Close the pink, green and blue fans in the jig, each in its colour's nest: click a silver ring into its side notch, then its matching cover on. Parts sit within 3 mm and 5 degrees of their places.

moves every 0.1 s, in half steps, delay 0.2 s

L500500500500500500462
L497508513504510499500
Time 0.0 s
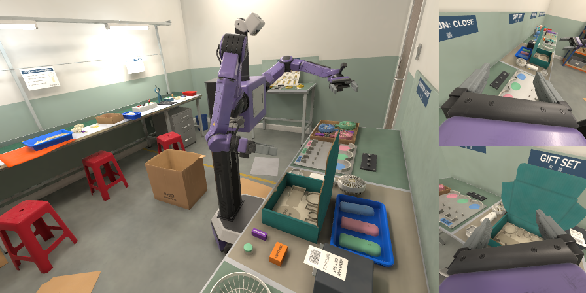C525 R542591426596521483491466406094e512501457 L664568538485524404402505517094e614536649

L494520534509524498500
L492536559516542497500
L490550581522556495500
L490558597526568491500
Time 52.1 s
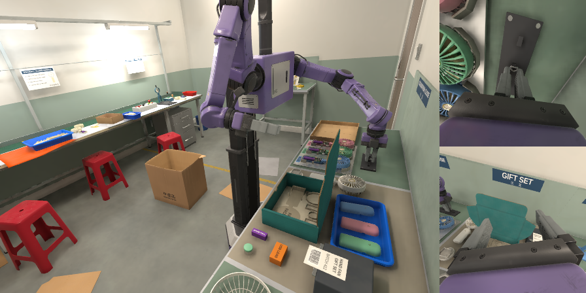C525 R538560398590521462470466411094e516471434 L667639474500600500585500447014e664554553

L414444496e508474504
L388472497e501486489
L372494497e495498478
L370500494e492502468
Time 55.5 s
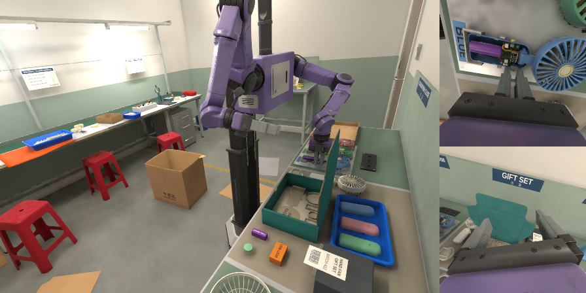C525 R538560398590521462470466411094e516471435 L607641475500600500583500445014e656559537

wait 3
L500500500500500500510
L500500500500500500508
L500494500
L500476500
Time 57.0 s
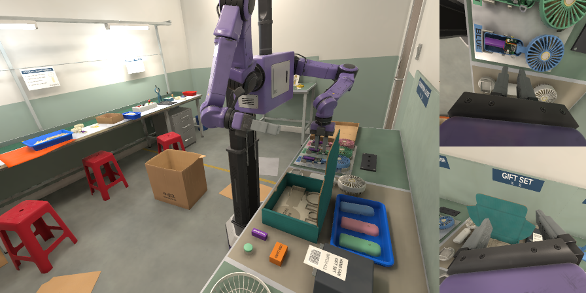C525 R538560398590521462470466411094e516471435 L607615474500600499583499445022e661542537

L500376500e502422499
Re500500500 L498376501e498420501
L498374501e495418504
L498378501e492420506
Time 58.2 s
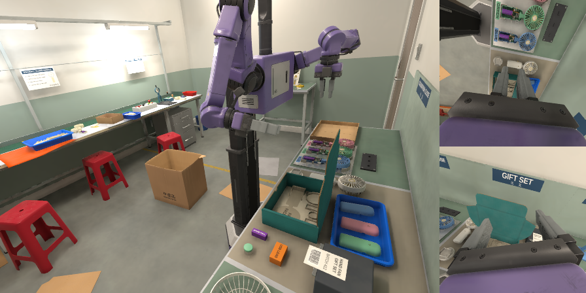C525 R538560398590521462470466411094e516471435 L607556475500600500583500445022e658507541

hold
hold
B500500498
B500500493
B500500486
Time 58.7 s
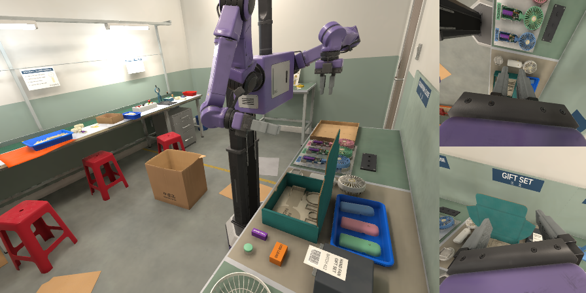C525 R538560398590521462470466411094e516471435 L607555475500600500583500445022e658506541

L500500500 B500500478
R497500500 B500500471
B500500465
B500500459
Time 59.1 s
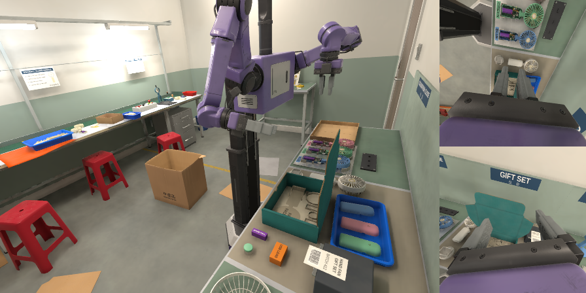C525 R532560398588522458466466412094e511471436 L604555472500600500581500441022e658506534

B500500452
R498500501 L499500498 B500500446
B500500440
B500500435
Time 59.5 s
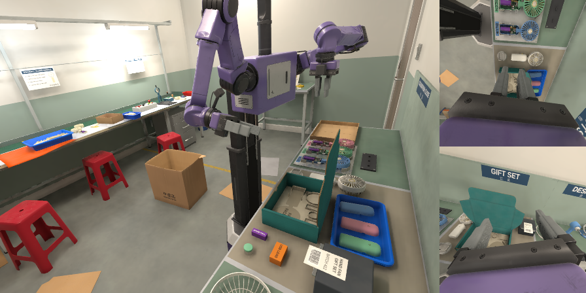C525 R516560401582521447456466417094e498471442 L596555465500600500573500432022e657506519

B500500430
B500500426
R498500501 B500500423
B500500419
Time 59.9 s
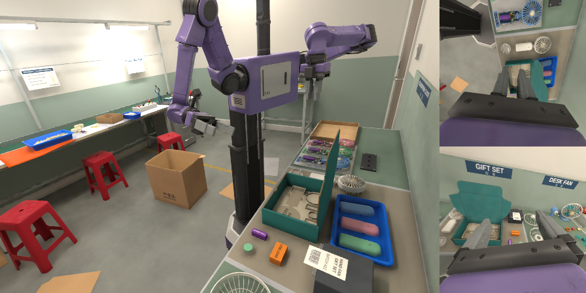C525 R491560409571521433441466427094e481471452 L582555456500600500559500419022e652506497

B499500416
B499500413
B500500412
B500500411
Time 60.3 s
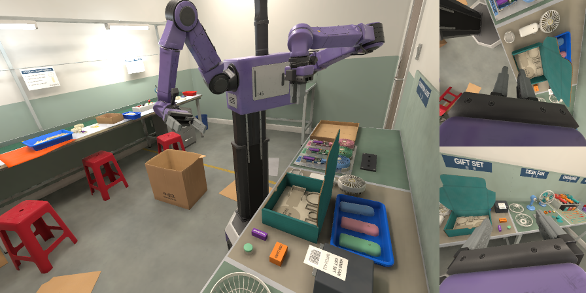C525 R463561425553522418426466442094e463471470 L563555449500600500538500408022e641506473

B500500410
B500500410
B500500410
B500500412
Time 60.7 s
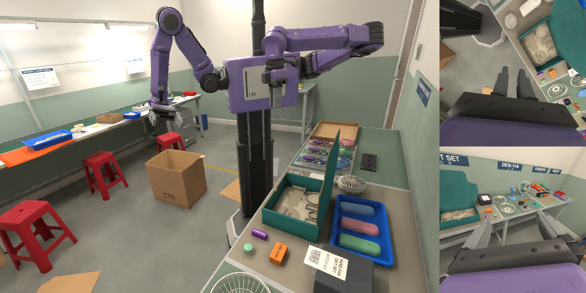C525 R439560449531521407414466463094e450471492 L542555447500600500514500401022e622506450

B500500414
B500500416
B500500419
B500500422
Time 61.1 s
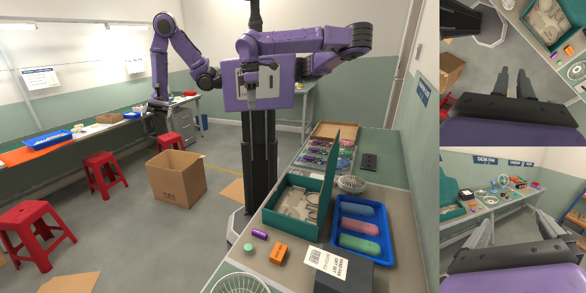C525 R421561477507521403407466486094e443471517 L520555451500600500489500401022e600506433

B500500426
B499500431
B499500436
R502498499 B500500441
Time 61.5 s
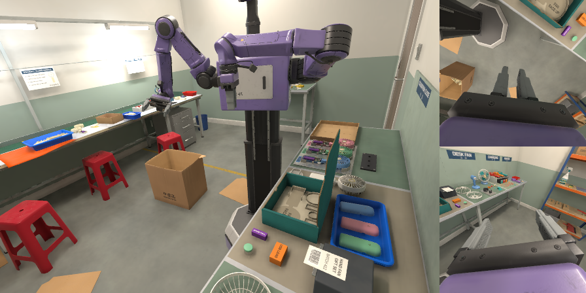C525 R412561506486521403406466506094e442471539 L503555458500600500467500406022e577506424

B500500446
L502500499 B500500453
B500500459
B500500466
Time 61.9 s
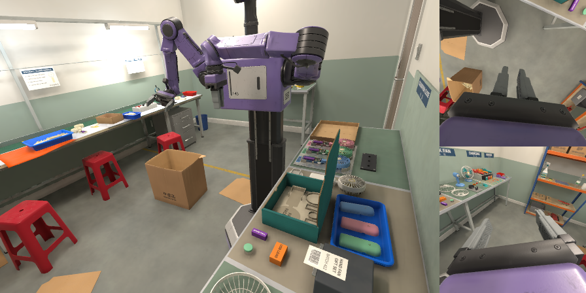C525 R409560528470521407409466522094e444471554 L491555466500600500452500412022e560506420

R502500499 B500500472
B500500480
L502500499 B500500486
R500500497
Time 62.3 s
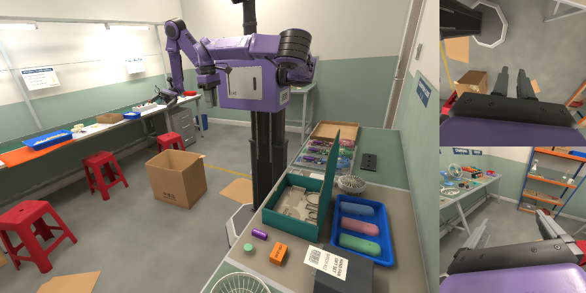C525 R409560541461521410411466530094e446471563 L485555471500600500444500417022e550506419

B504500498
L502500499 B512500500
B523500500
B534500501
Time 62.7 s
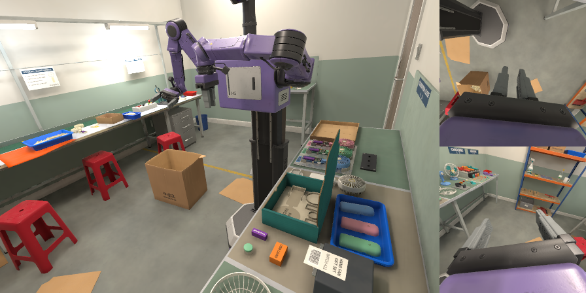C525 R409560543460521411412466532094e445471563 L484555472500600500443500418022e548506418

B544500501
B553500501
B560500500
B565500500
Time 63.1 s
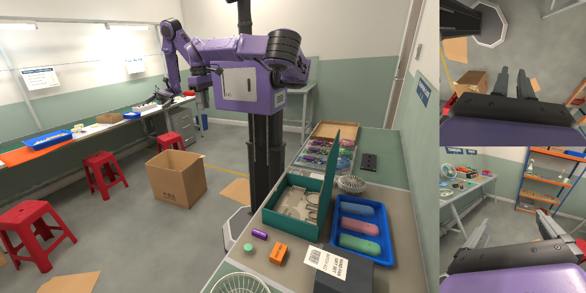C525 R399560531459521411412466532094e434471550 L474555460500600500442500418022e537506405

B569500499
B571500499
B572500499
B570500499
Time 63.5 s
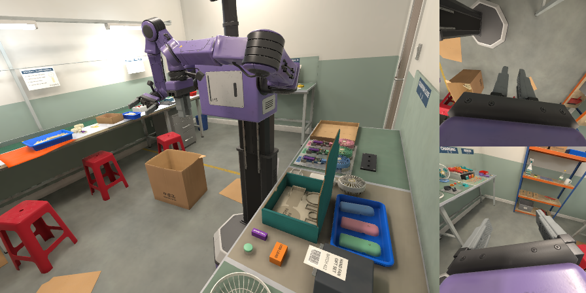C525 R382560511459521411412466532094e416471529 L456555440500600500442500418022e518506384

B568500499
B563500499
B557500499
B549500499
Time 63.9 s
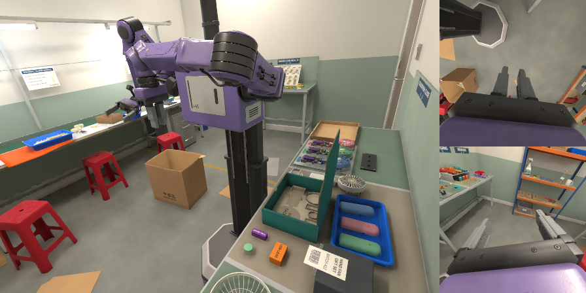C525 R363561489459522411412466532094e398471508 L437555418500600500442500418022e500506362

R503498503 B540500499
B530500499
B520500500
hold
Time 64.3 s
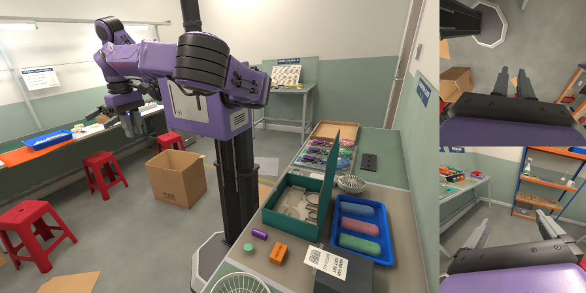C525 R350561474459522411412466532094e387471495 L424555403500600500442500419022e488506349

B502500505
B499500513
B500500524
R501500494 L502500496 B500500535
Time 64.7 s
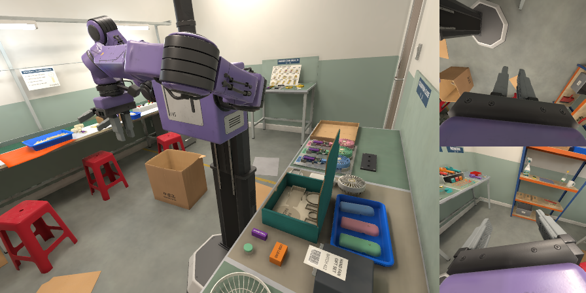C525 R348560471460522411412466532094e385471491 L423555400500600500443500418022e489506348

B500500545
B500500554
B500500562
B500500569
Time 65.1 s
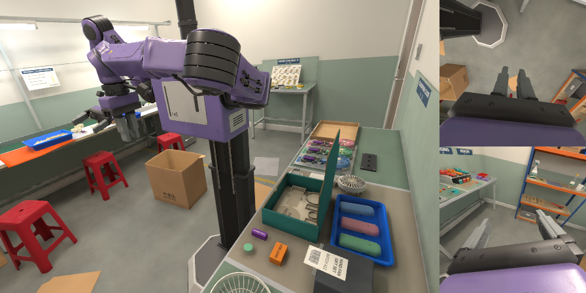C525 R348561456469522407409466522094e382471479 L430555394500600500452500412022e502506349

R503498500 B500500575
L502500499 B500500579
R500500497 B500500583
B500500585
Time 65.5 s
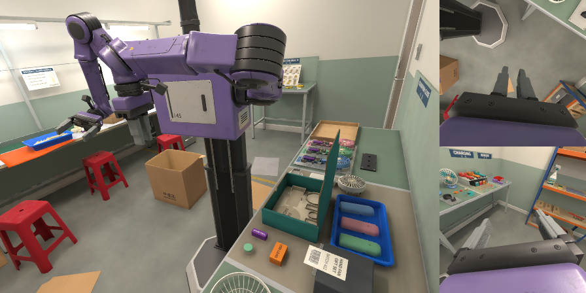C525 R352560430489521403406466504094e381471458 L444555385500600500470500405022e525506356

B500500586
B500500584
B500500582
B500500578
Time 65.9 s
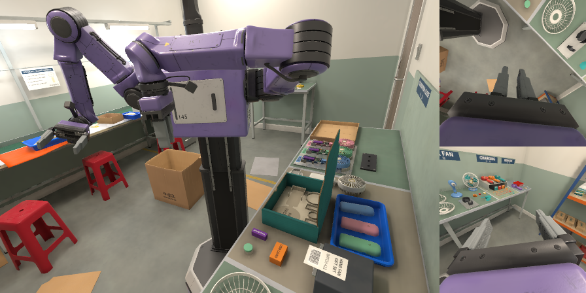C525 R363560399512521403408466481094e385471433 L464555378500600500494500400022e550506369

B500500573
B500500566
B500500559
B500500551
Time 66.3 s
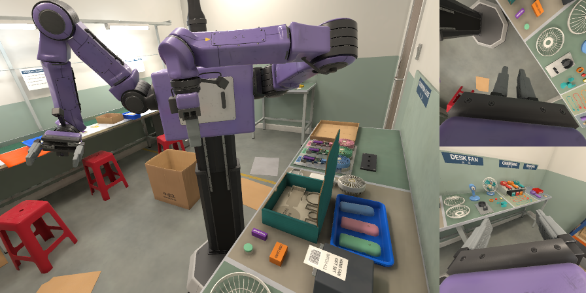C525 R380560374533522408414466461094e393471413 L483555376500600500516500401022e568506385

B500500541
R498500501 B500500531
R497500503 L497500500 B500500520
B500500510
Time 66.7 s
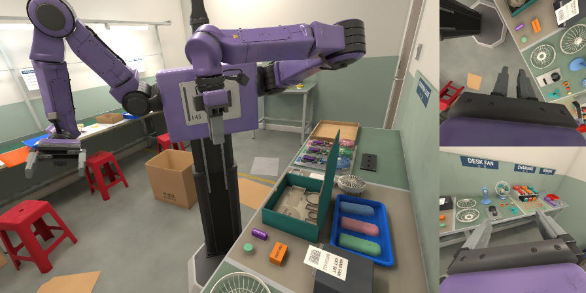C525 R393560361545522413420466450094e400471403 L495555377500600500529500404022e577506396

hold
hold
R498500501
L500500500
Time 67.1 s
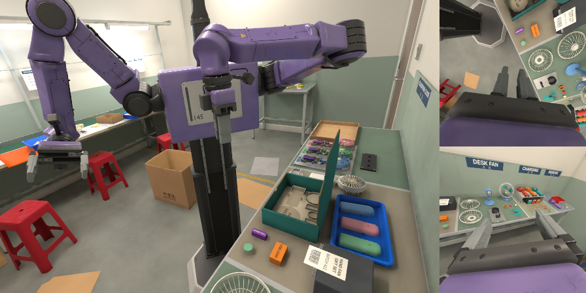C525 R395560359548521415422466448094e400471401 L497555377500600500532500405022e578506398

hold
hold
L502500499500498500500
L512508483504484505500
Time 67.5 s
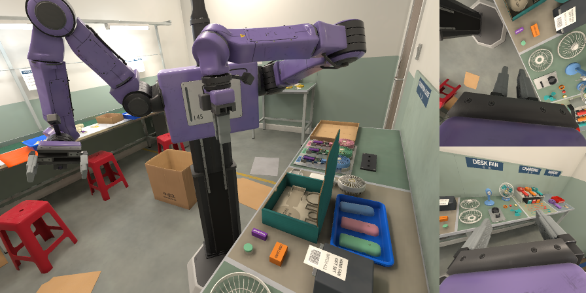C525 R395560359548521415422466448094e400471401 L497555377500600500532500405022e578506398

L534522453512456511500e531530506
L572550414524418519500e558558514
L623586382535378523500e583586527
L679634368546346521500e599606547
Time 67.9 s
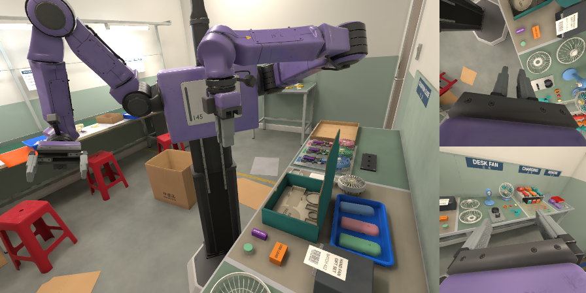C525 R395560359548521415422466448094e400471401 L501558370494600505552508415022e582510399

L736682384554324515500e605612569
Re500500500 L781722424561316504500e599612587
L804740483562320493500e589600600
L799732542558338483500e573582603
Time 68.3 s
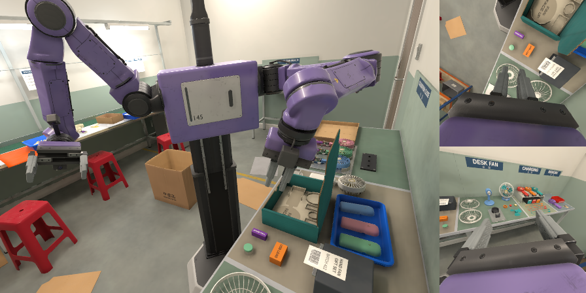C525 R395561359548522415422466448094e401471401 L537586349471594519596529501022e599529408

L762700583550366476500e557564596
L699644589539402478500e538542577
L621584563523442484500e522524552
L554536530511474491500e509508524
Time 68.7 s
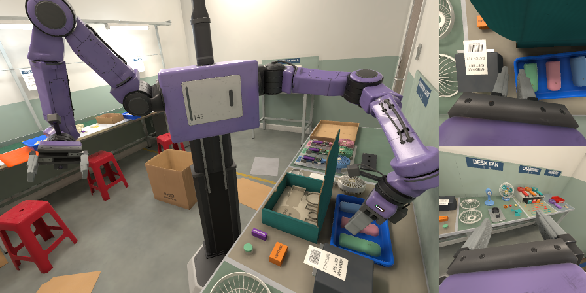C525 R395560359548522415422466448094e400471401 L584622358464591521560506580022e610541424

hold
L500500500
hold
hold
